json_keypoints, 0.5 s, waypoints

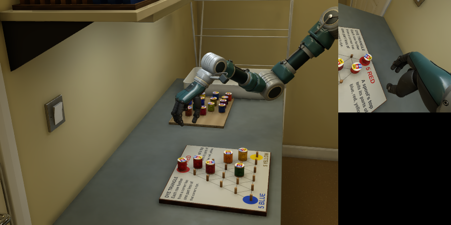R 634 -410 151, 6 -2 -100, 94 -32 6, 38, tips 15 21 124, 24 73 125, 6 73 125, -10 41 64, -22 39 56. Base. Camera 1589 512 708, -64 -68 -37, -72 69 -4
{"arm": {"points": [627.7, -407.5, 271.0, 607.3, -400.9, 149.5, 661.6, -419.6, 152.9], "thumb": [14.6, 20.7, 124.2], "index": [24.1, 73.1, 125.2], "middle": [6.4, 73.3, 125.1], "ring": [-9.8, 40.6, 63.7], "little": [-21.8, 39.4, 56.1]}, "base": [0.0, 0.0, 0.000]}

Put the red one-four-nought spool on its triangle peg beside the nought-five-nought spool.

{"arm": {"points": [479.6, -506.7, 305.5, 459.7, -494.6, 184.2, 509.2, -525.7, 187.0], "thumb": [14.6, 19.8, 124.2], "index": [24.1, 72.7, 125.2], "middle": [6.5, 73.4, 125.1], "ring": [-9.8, 40.6, 65.7], "little": [-21.3, 39.5, 58.9]}, "base": [0.1, 0.1, 0.000]}
